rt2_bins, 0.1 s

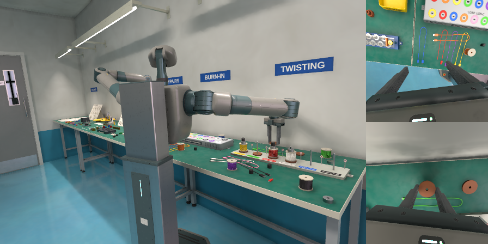R 647 -466 53, 0 0 -100, -46 -89 0, 55. L 430 447 283, 0 0 -100, 0 -100 0, 128. Base. Camera -865 -707 456, 83 53 -16, 53 -84 -6

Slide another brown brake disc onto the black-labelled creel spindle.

0 119 118 141 128 128 126 166 128 128 128 128 128 128 0 128 128 128
